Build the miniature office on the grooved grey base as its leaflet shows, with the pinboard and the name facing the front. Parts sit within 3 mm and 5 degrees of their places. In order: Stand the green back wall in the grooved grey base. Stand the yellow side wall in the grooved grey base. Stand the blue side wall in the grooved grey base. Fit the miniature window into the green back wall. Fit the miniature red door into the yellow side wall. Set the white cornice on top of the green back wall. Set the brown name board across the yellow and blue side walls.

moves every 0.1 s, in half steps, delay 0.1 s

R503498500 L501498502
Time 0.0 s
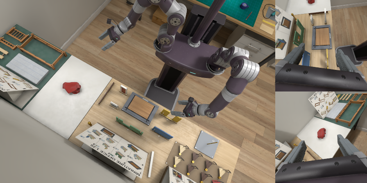C568 R462735428422554469474517595094e539643438 L584755325436572527560525576094e633653339

R505500493500496500500
R510504484501490502494 L503498500
R514512467501482502500
R520518449503474503489
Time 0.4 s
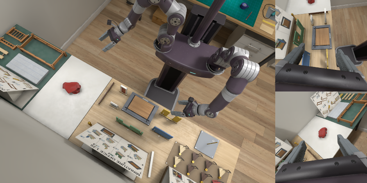C568 R463736425424554465469516594088e539643438 L584755325436572527560525576094e633653339

R525524437504468502500
R528526431504464502495
R530526430504462505500
R530526430504462505495
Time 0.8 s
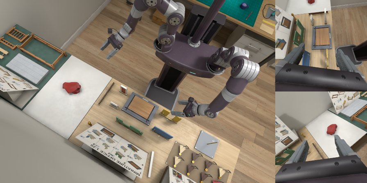C568 R468743409435555447444512582078e533648436 L584755325436572527560525576094e633653339

R531526431503462503500
R531526431503462503495
R531526431504462502500
R531526431504462502495
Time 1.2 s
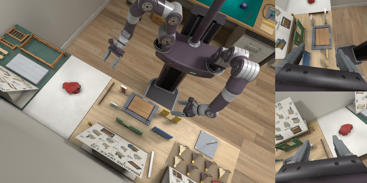C568 R473748395449555434425508566068e528651433 L584755325436572527560525576094e633653339

R532526433503462503500
R532526433503462503495
R532528433503462503500
R532528436505462503495
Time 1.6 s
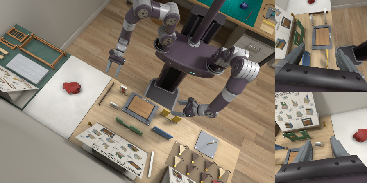C568 R480755379468557424409505542058e522656427 L584755325436572527560525576094e633653339

R533526437505462503500
R533526435503462503495
R532526436503462503500
R532526439504464502495
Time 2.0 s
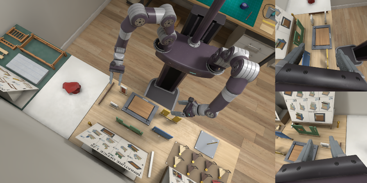C568 R486762364489559420401502515048e517662418 L584755325436572527560525576094e633653339

R532526439504464502500
R530526437504462505500
R530528437504462505500
R532528439503464503500
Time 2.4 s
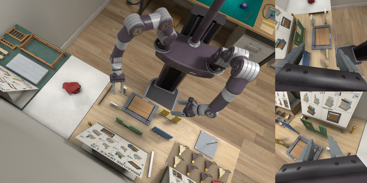C568 R493768350511562423401500486043e513668408 L584755325436572527560525576094e633653339

R530526440503464503500
R530526440505464503500
R530526440505464503500
R529526441503462503500
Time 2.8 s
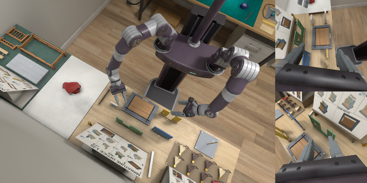C568 R499775336530566431409499459043e511676397 L584755325436572527560525576094e633653339

R529528441503462503500
R527528440504464505500
R527526440504464505500
R527526440503464503500
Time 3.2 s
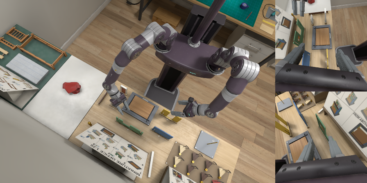C568 R505781322547569444424499435043e511686385 L584755325436572527560525576094e633653339

R526526444503466503500
R524526445504468505500
R520520456503472503500
R515514471501480502500
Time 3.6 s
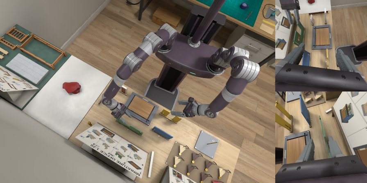C568 R510787309558571461444500417043e513702374 L584755325436572527560525576094e633653339

R508508485
R503502495498498501500
hold
hold
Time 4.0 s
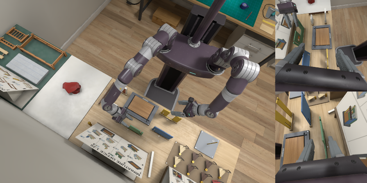C568 R512789306560572465450500413043e515710371 L584755325436572527560525576094e633653339

hold
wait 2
R504494505
hold
hold
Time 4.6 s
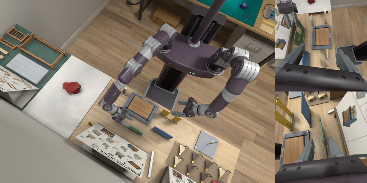C568 R512789306560572465450500414043e515710371 L584755325436572527560525576094e633653339

hold
R503500500500500500497
R506504498
R512512495500500500495
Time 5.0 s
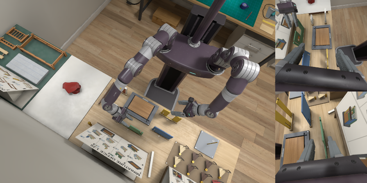C568 R512789306560572465450500414040e515710371 L584755325436572527560525576094e633653339

R519522489
R527530482501502502493
R530536480
R530536482498502501494
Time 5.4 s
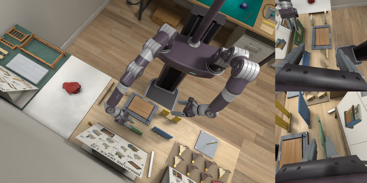C568 R516795303560572465449501414028e517715369 L584755325436572527560525576094e633653339

R527530485498500501500
R519522489
R513514494
R509506498
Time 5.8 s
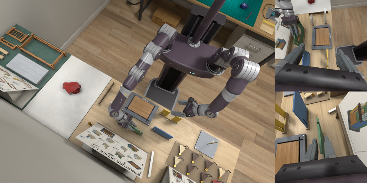C568 R521801299560572465450500414022e520722368 L584755325436572527560525576094e633653339

hold
hold
R501498502
R501498502500502500478
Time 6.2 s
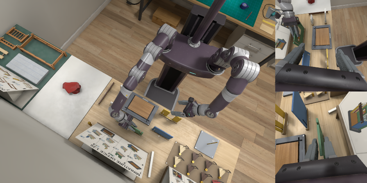C568 R522802299560572465449500414022e521724367 L584755325436572527560525576094e633653339

hold
hold
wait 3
R503490503
R503482503
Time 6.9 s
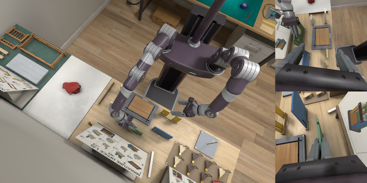C568 R522802299559572465449500414009e521723367 L584755325436572527560525576094e633653339

R503466503
R502452506
R507444515
R515448527500498500500
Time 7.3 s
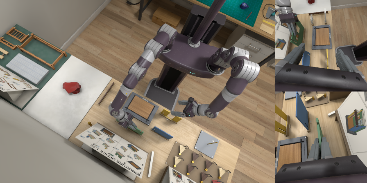C568 R522794299559572464448500414009e521715367 L584755325436572527560525576094e633653339

R529466549
R541486570
R550498583
R551508588
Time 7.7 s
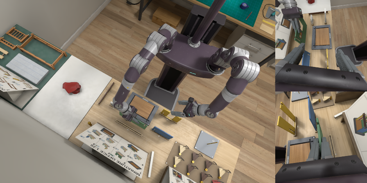C568 R529789311559572464448499414009e522698369 L584755325436572528560525576094e633653339

R544514576
R535518559
R520516536
R509512516
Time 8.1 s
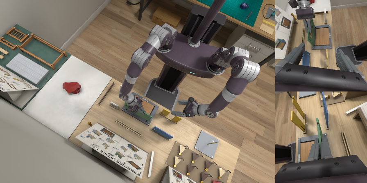C568 R537793326559572464449500414009e523691374 L584755325436572527560525576094e633653339

R505506506
R503500503
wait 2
R501498502
R500502500
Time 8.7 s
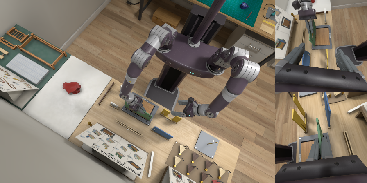C568 R538794327559572465449500414009e523692374 L584755325436572527560525576094e633653339

R500506500497500500500
R500506500496502498500
R500508500
R500508503499500498500
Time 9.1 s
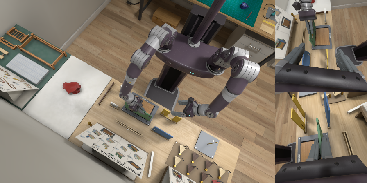C568 R537795326560571464449499414009e523693374 L584755325436572527560525576094e633653339

R500506503499500498500
R498504504
R495504504
R498504504
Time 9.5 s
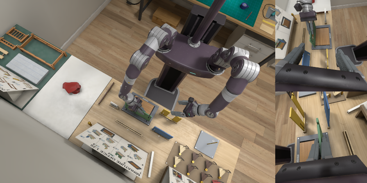C568 R537797326561570463449499414009e522696374 L584755325436572527560525576094e633653339

R501504502
R503506500503500503500
R503508500
R503508500501500504500
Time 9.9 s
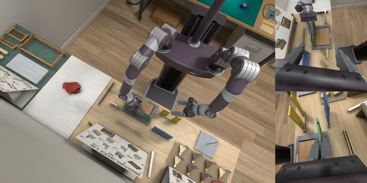C568 R537799326560571463449499414009e522697374 L584755325436572527560525576094e633653339

R503508500
R504506502
R504506502501500502500
hold
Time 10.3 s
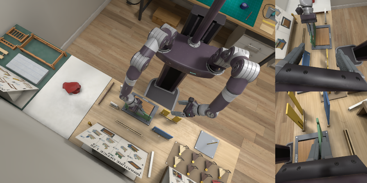C568 R537801326559572464449499414009e522698373 L584755325436572527560525576094e633653339

R501498502500500500500
hold
hold
hold
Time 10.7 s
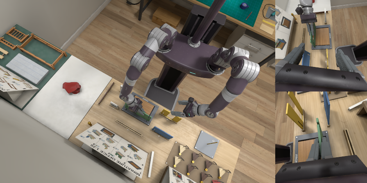C568 R537801326559572464449499414009e522698373 L584755325436572527560525576094e633653339

hold
hold
R501498502500500500514
hold
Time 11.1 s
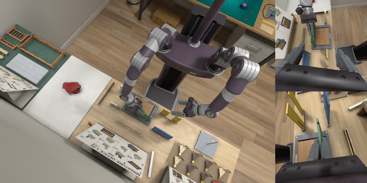C568 R537801326559572464449499414009e523698373 L584755325436572527560525576094e633653339

hold
hold
R500498503500500500506
hold
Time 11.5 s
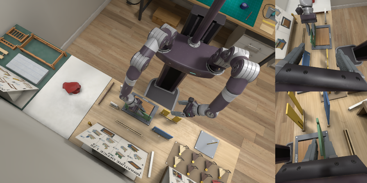C568 R537801326559572464449499414023e522698373 L584755325436572527560525576094e633653339

R501500502
hold
hold
R498486504 L511512498502498499494
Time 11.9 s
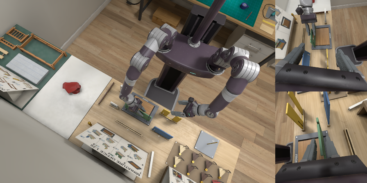C568 R537801326559572464449499414029e522698373 L584755325436572527560525576094e633653339

R495474507500500500506 L526528494505496496471
R491458508 L544550486508494491500
R487444509500500500504 L557568480511490488477
R478436514498504501500 L564580477511488488500
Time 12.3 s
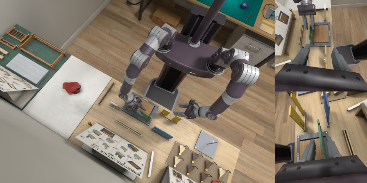C568 R535794327559572464448499414040e522690375 L590764322438573529559519579050e636660331

R464438520500508500500 L567584477511488485500
R445448528500512500500 L566580478511490485500
R428460536499518498500 L561574479510490487500
R419476543499524498500 L547556484507490489500
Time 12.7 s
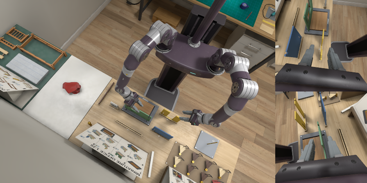C568 R527783331556573460443498418040e519682381 L603780317442576531554507584042e641671323

R414488550500528500500 L531536490503494492500
R413496556502528499500 L516518497
R413498559500528500500
R414500563500528500500
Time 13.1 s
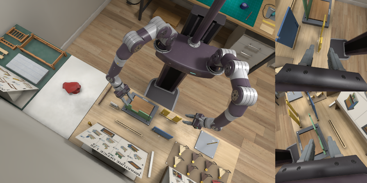C568 R508780342547572449428499431040e511679393 L610789315445577531550501587042e645679319

R420500566500528500500
R425500572501530502500
R430500575501530502500
R436498576500528500500
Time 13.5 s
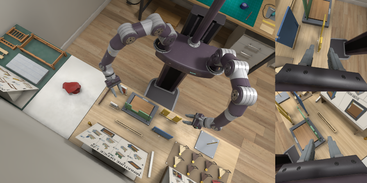C568 R490780356535571440414498448040e504679406 L610789315445578531550501587042e645679319

R442498571500524500500
R456500553501518502500
R472500535501512502500
R487500516
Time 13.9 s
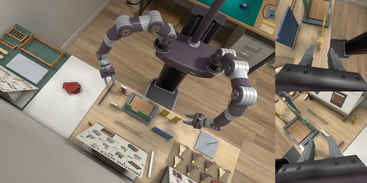C568 R478779371524571434406498465040e500680417 L610789315445578531550501587042e645679319

R498500504500502500500
R501498502
hold
hold
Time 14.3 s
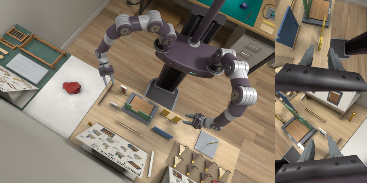C568 R476780373522571433406498467040e500680419 L610789315445578531550501587042e645679319

hold
L504498502
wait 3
L497506505
L489516509500500500493
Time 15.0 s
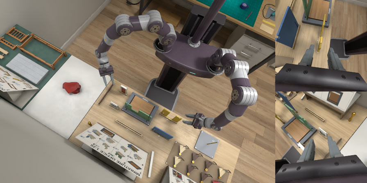C568 R476780373522571433406498467040e500680419 L611789315445578531550501587042e645679319

L480530514
L472542519500498500493
L467548520
L467548520500500500493
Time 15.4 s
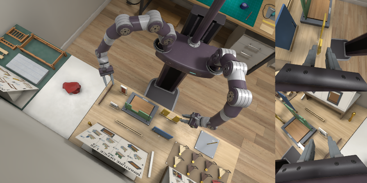C568 R476780373522571433406498467040e500680419 L606796318445578531550501587030e641684318

L473542518
L478534514
L485522510
L492510507
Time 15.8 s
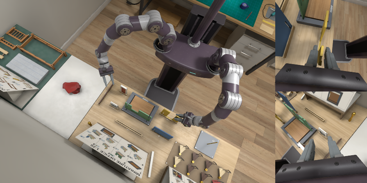C568 R476780373522571433406498467040e500680419 L599805321446578532550500587023e635693318

L500504503
hold
L503498500
L503498500500500500477
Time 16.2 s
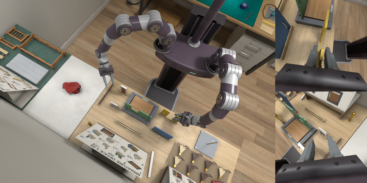C568 R476780373522571433406498467040e500680419 L598807322445578531550500587023e634695318

hold
L501498502
hold
hold
hold
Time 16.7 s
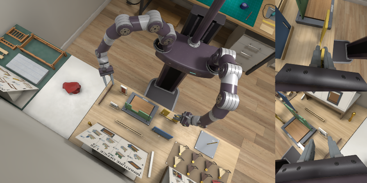C568 R476780373522571433406498467040e500680419 L598807322445578531550501587010e634695318

L503492503
L503482503
L504468502
L501454502
L498444501500496497500
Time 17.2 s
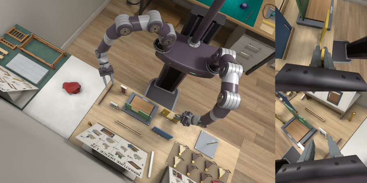C568 R476780373522571433406498467040e500680419 L598803322446578531550501587010e634691318

L494442500500494494500
L487450498501490489500
L480460498500484482500
L473466497497478479500
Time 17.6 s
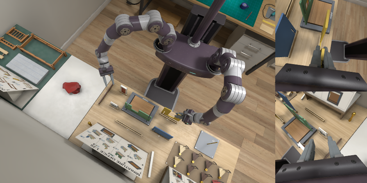C568 R476780373522571433406498467040e500680419 L596791321448581528545498589010e632678323

L471468493495474478500
L469466495493474482500
L468464493491472484500
L465460493490470488500
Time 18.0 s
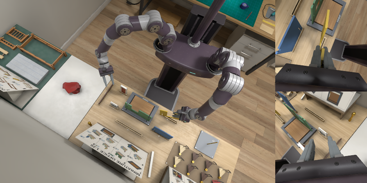C568 R475780373522571433406498467040e500680419 L589784320458589516527496596010e624667331

L462456493488470492500
L464454494488470495500
L462452496487468498500
L462454498487468500500
